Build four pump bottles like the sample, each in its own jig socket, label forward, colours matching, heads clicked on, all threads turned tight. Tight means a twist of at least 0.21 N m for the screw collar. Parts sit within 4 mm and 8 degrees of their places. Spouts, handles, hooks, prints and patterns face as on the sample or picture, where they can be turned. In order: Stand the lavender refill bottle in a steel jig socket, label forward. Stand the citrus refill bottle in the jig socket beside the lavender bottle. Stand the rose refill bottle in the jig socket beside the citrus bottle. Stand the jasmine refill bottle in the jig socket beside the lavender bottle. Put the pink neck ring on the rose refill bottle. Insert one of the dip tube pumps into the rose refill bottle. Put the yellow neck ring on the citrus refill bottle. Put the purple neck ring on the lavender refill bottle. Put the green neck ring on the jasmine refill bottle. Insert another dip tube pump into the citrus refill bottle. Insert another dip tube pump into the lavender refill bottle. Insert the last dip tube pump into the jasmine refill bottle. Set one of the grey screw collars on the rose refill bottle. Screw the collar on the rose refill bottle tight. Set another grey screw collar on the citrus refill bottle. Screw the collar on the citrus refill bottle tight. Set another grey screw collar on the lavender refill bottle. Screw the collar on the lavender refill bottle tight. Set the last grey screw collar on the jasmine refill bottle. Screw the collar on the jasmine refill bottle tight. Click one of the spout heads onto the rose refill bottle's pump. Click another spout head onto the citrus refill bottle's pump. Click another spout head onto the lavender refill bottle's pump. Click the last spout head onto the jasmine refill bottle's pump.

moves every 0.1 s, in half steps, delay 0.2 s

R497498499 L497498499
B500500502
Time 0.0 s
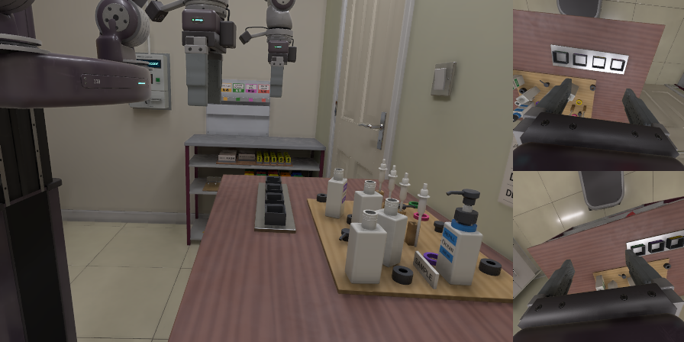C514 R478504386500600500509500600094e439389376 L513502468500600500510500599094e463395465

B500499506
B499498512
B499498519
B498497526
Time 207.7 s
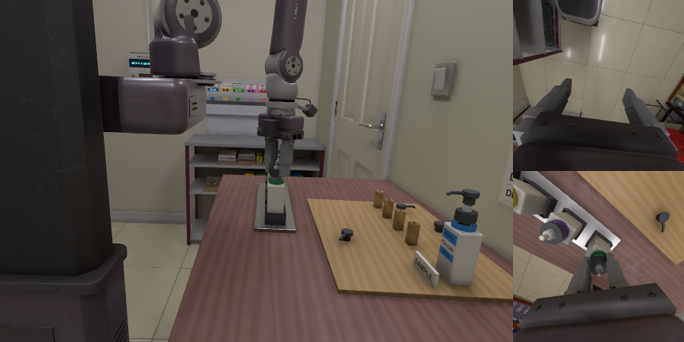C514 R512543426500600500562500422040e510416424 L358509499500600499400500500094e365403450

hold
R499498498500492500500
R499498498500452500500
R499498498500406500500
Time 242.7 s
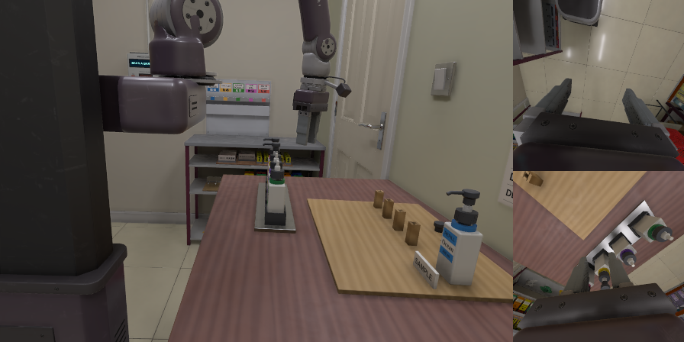C514 R537531451495600503427499432037e517411432 L358509499500600499400500500094e365403450

R597532424498586494500
R596534422499586496500
R594536423499584496500
R595538425500584494500
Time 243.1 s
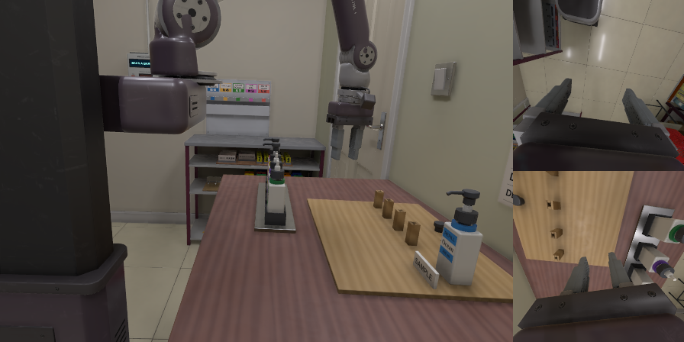C514 R561539434499600503400499497037e529420422 L358509499500600499400500500094e365403450

R595540425500586494500
R593542426500586496500
R592542428502584495500
R592544428504586494500
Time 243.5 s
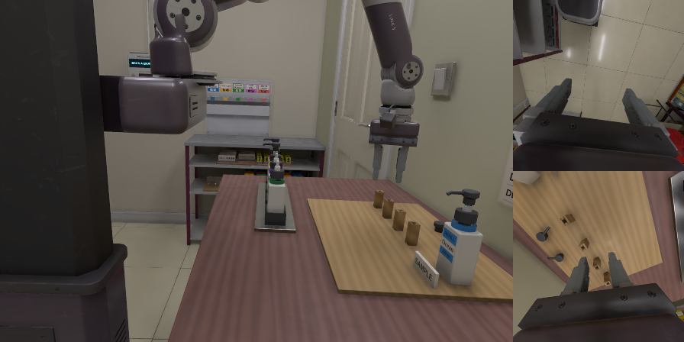C514 R582548419503600502417501556037e539434412 L358509499500600499400500500094e365403450

R584544431504580494500
R575542440504572494500
R556534456502554495500
R536524471501536497500
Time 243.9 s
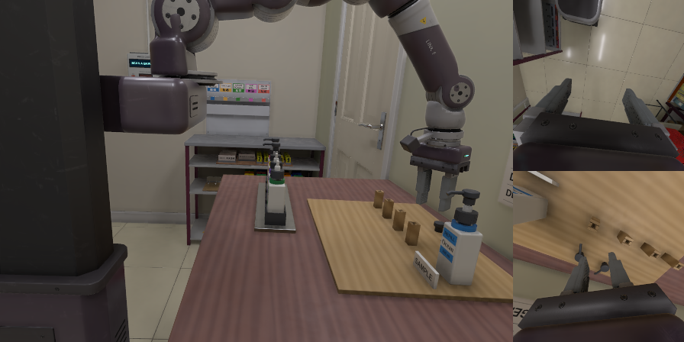C514 R600557405506600502463500593037e546452403 L358509499500600499400500500094e365403450

R516512487501518497500
R505504496
hold
hold
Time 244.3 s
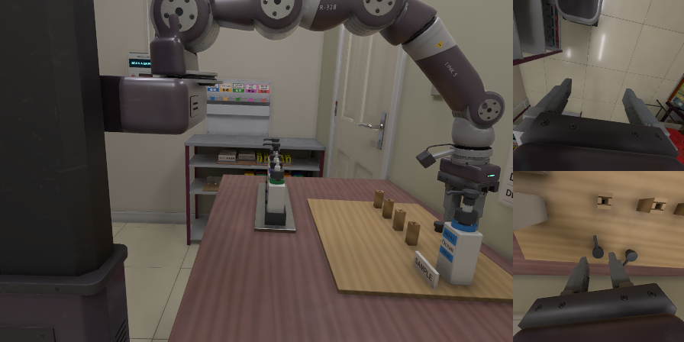C514 R605561401508600502479500598037e547459401 L358509499500600499400500500094e365403450

R500510500
R500524500
R497532499
R497534499
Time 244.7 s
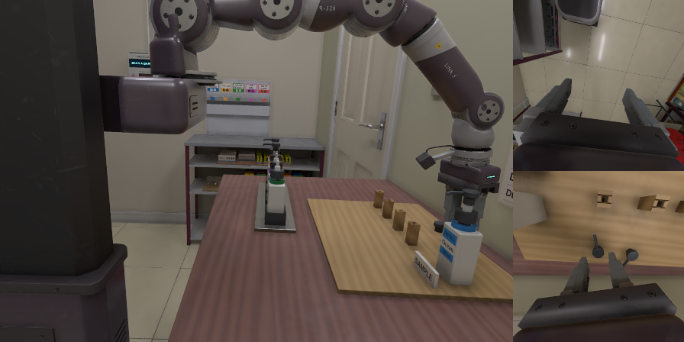C514 R605563401508600502479500598037e547462401 L358509499500600499400500500094e365403450

R497528499
R497520499
R497512499
R500506500
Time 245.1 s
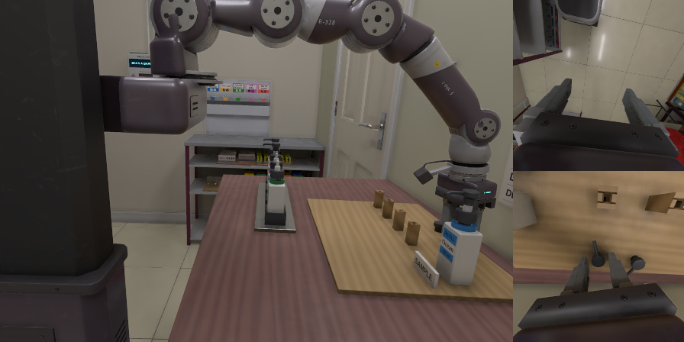C514 R605570401508600502479500598037e547468401 L358509499500600499400500500094e365403450

hold
R497500499
R497498499500502500463
hold
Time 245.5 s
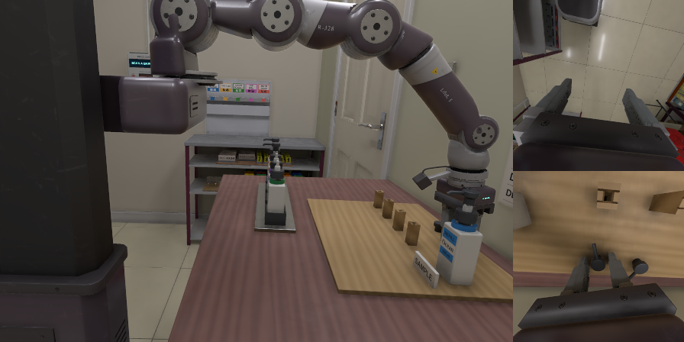C514 R605571401508600502479500598037e547469401 L358509499500600499400500500094e365403450

hold
hold
hold
hold
R496474500
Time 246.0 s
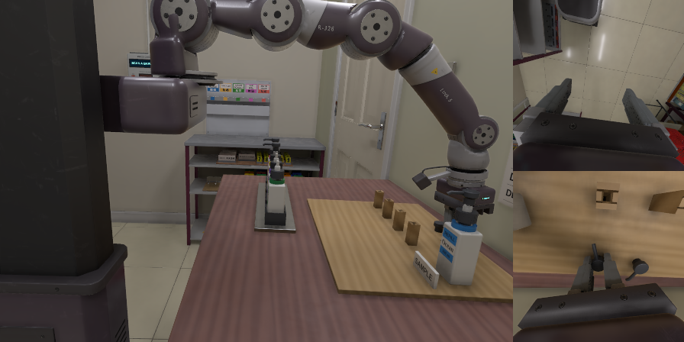C514 R605571401508600502480500598022e547470401 L358509499500600499400500500094e365403450

R487450505
R460430518500504500500
R433422531500508500500
R414424543501508502500
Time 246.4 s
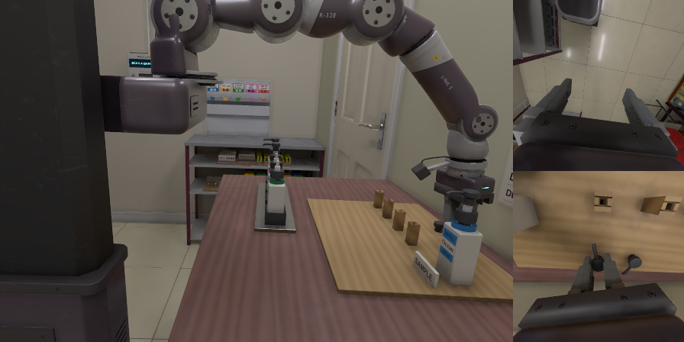C514 R600560404510600502482500598022e546457402 L358509499500600500400500500094e365403450

R401432549501508502500
R396444553501506502500
R396450553501506504500
R392454554500508504500
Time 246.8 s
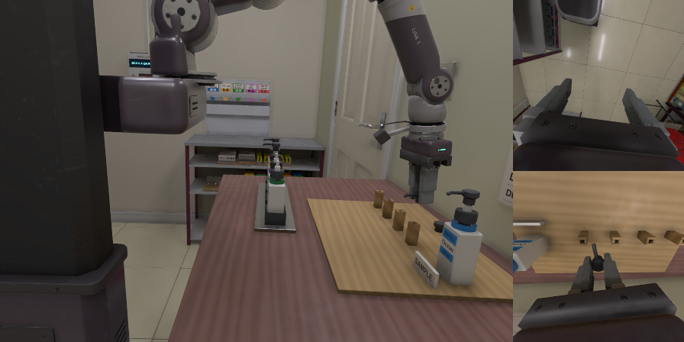C514 R582548413510599501487500599022e538432409 L358509499500600499400500500094e365403450

R392458552499508503500
R390460553501508502500
R389462556501508502500e450444542 Le500502500
R387466556501508502500
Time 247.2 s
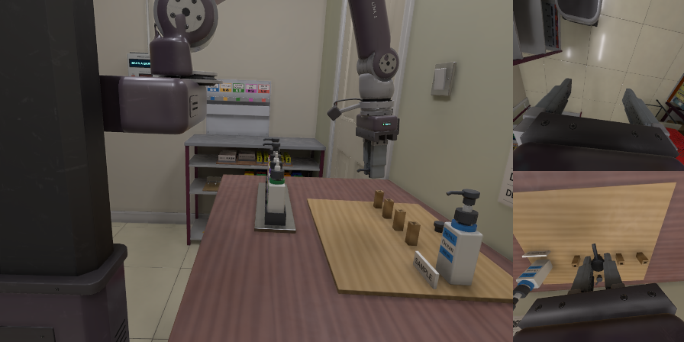C514 R557538426510600500493500600022e527417417 L358509499500600499400500500094e365403450

R389468556501508502500
R386472555501508502500
R384476555501506504500
R389480551501506504500
